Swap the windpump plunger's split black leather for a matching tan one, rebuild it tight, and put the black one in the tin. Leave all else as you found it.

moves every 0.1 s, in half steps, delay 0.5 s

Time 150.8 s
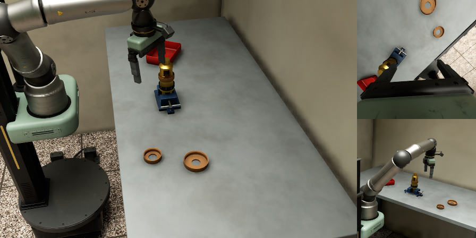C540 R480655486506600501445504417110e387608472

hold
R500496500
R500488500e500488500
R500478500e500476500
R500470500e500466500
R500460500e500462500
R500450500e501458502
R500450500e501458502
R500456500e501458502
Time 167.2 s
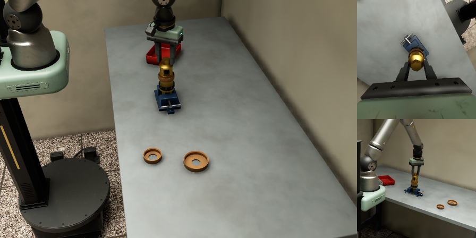C540 R490669524500600500412500548038e424548522

R500500500500610500500
R500500500500610500500
R500500500500610500500
R500500500500610500500
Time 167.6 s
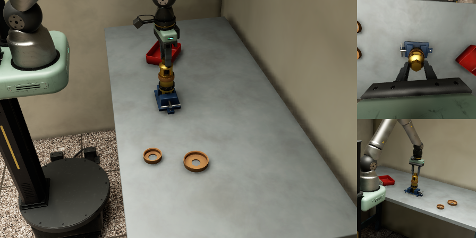C540 R490669524500600500477500597038e425548529

R500500500500610500500
R500500500500610500500
R500500500500610500500
R500500500500610500500
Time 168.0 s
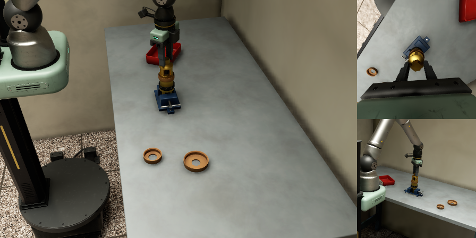C540 R490669524500600500557500582038e425548535

R500500500500608500500
R500500500500608500500
R500500500500610500500
R500500500500600500500
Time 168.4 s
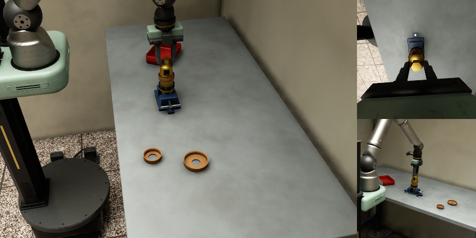C540 R490669524500600500599500512038e426549541

R500502500500586500500
R500500500500566500500
R500500500498544501500
R500500500500524500500
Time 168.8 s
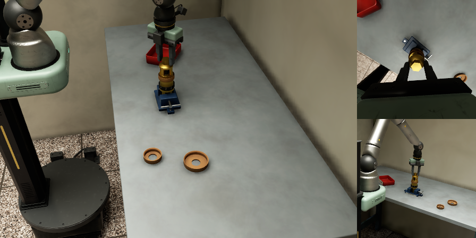C540 R490669524500600500576500435038e427550549

hold
hold
hold
R500500500500500500462
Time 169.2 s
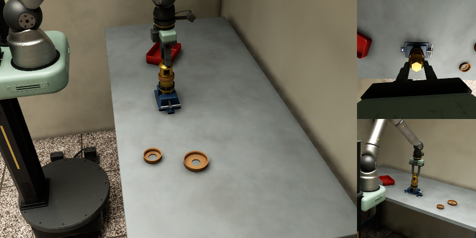C540 R490669524500600500527500404038e427553555

hold
hold
hold
R500500500500498500500
R500500500500466500500
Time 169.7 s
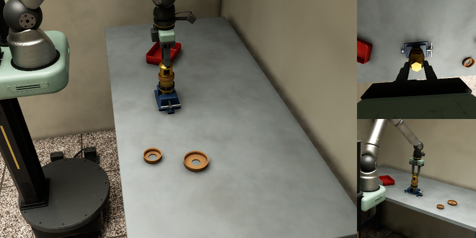C540 R490669524500600500520500402038e428553556

R500500500500422500500
R500500500500398500500
R500500500500390500500
R500500500500390500500
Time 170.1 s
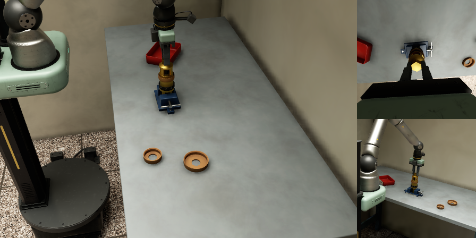C540 R490669524500600500520500402024e428553556

R500500500500390500500
R500500500500390500500
R500500500500390500500
R500500500500390500500
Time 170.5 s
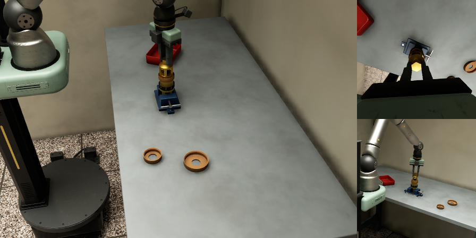C540 R490669524500600500571500430024e427551551

R500500500500390500500
R500500500500390500500
R500500500501390502500
R500500500501390502500
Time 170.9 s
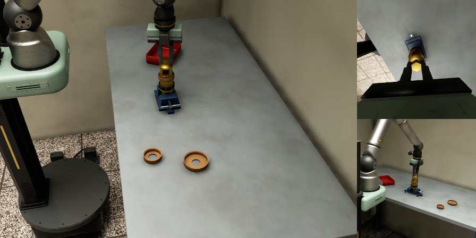C540 R490669524500600500600500506024e426549544

R500500500501390502500
R500500500500390500500
R500500500500390500500
R501500502500390500500
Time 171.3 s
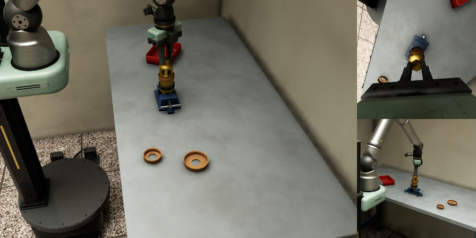C540 R490669524500600500562500578024e425548537

R501500502500390500500
R501500502500390500500
R500500500500390500500
R500500500500390500500
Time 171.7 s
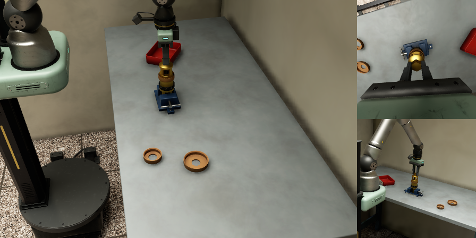C540 R490669524500600500483500599024e425548531

R501500502500390500500
R501500502500390500500
R501500502500390500500
R501500502500390500500
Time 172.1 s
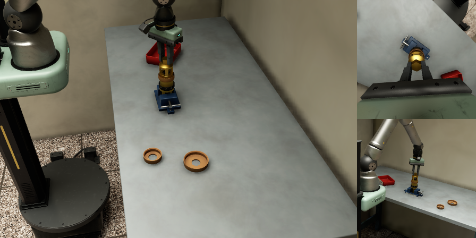C540 R490669524500600500416500554024e424548524

R501500502500390500500
R501500502500390500500
R501500502500390500500
R501500502500390500500
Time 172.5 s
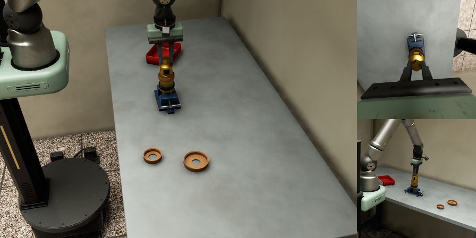C540 R490669524500600500404500473024e424548518

R501502502500390500500e501516449
R501500502500422500500e499518450
R501500502502468499500
hold
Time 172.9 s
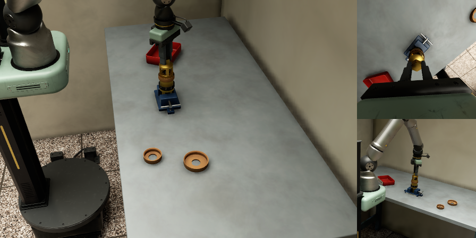C540 R490669524500600500455500410024e424550511

hold
R501500502502500499514
hold
hold
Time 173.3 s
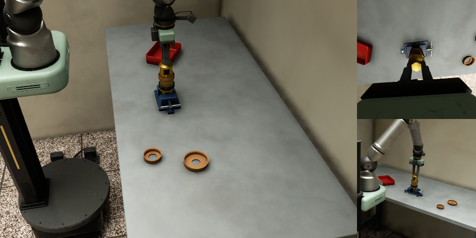C540 R490669524500600500519500402024e424553502

hold
R500502500500514500500e501502497
R500502500500556500500e503500501
R500500500501594502500
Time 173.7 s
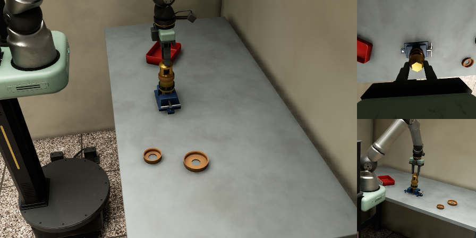C540 R490668524500600500521500402038e423553501

R498500501501608502500
R500500500500610500500
R499500498498610501500
R500498500498610501500
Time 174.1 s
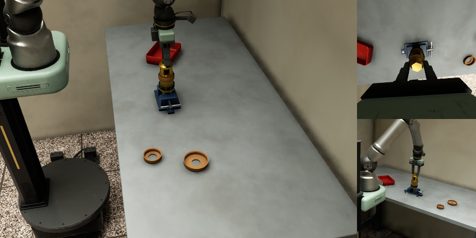C540 R490669524500600500511500401038e423553500

R501500502500610500500
R500500500500610500500
R500500500500610500500
R500500500500608500500
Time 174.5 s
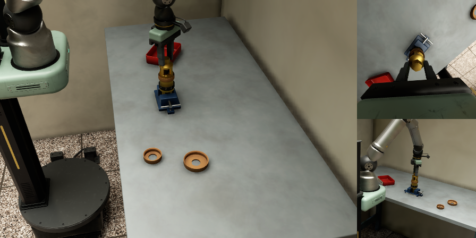C540 R490669524500600500435500424038e424551506

R500500500501610502500
R500500500501610502500
R500500500498608501500
R500500500498610501500
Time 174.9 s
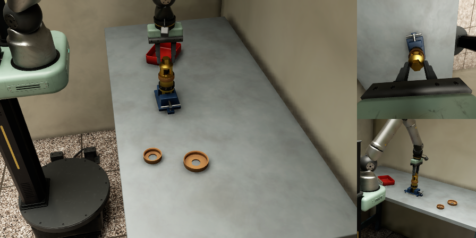C540 R490669524500600500400500498038e424549514

R500500500500610500500
R500500500500610500500
R500500500500610500500
R500500500500610500500
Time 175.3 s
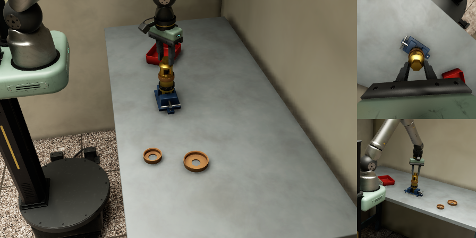C540 R490669524500600500431500573038e424548521

R499500498500610500500
R500500500500608500500
R500500500500608500500
R500500500500610500500
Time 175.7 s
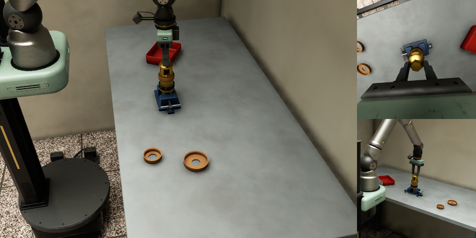C540 R490669524500600500508500600038e425548528

R500500500500610500500
R500500500500610500500
R500500500501610502500
R500500500501608502500
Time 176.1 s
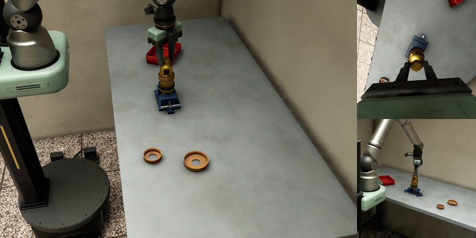C540 R490669524500600500579500561038e425548534

R500500500498608501500
R498500501498606501500
R500502500500594500500
R500500500500576500500
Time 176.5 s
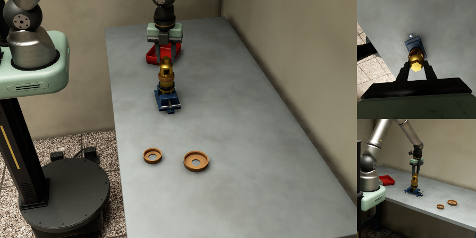C540 R490669524500600500598500481038e426548540

R500500500500554500500
R500500500500534500500
R500500500500516500500
R500500500
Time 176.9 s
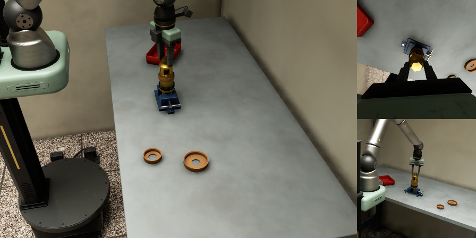C540 R490669524500600500554500416038e427550548

hold
hold
R500500500500500500462
hold
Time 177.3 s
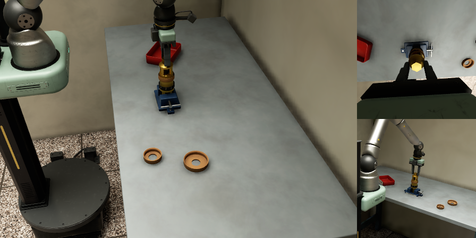C540 R490669524500600501521501402038e427551552

hold
hold
R500500500500486500500
R500500500500444500500
R500500500500406500500
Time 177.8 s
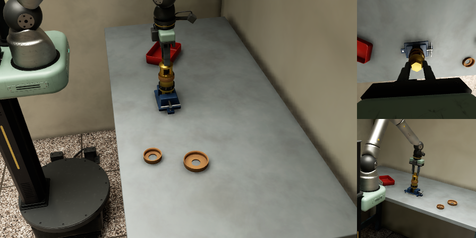C540 R490669524500600501520501402024e427551552

R500500500500392500500
R500500500500390500500
R500500500500390500500
R500500500500390500500
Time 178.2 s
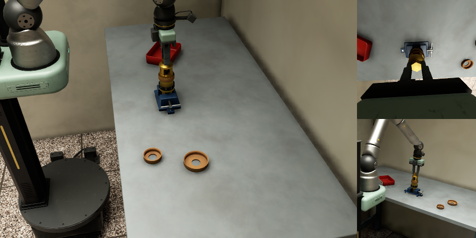C540 R490669524500600500530501404024e427551551

R500500500502390499500
R500500500502392499500
R500500500502390499500
R500500500502390499500
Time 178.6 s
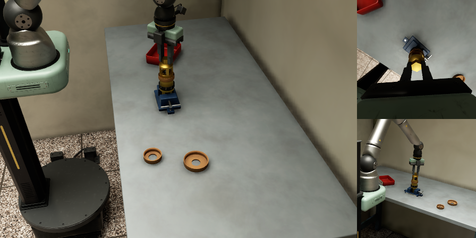C540 R490669524500600500590500456024e426549545

R500500500502390499500
R501500502502390499500
R501500502500390500500
R500500500500390500500
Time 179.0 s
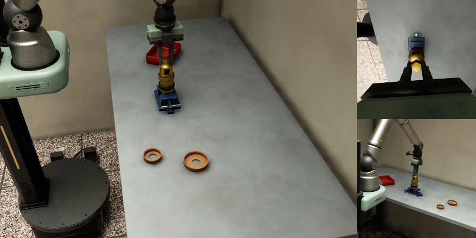C540 R490669524500600500593500537024e425548538

R500500500500390500500
R500500500500390500500
R501500502500390500500
R501500502500390500500
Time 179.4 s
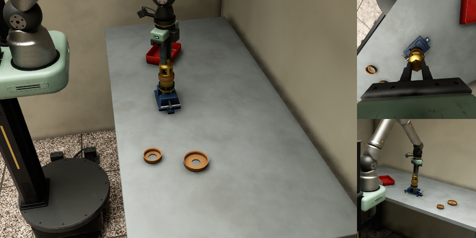C540 R490668524500600500535500594024e425548532

R501500502500390500500
R501500502500390500500
R501500502500390500500
R501500502500390500500
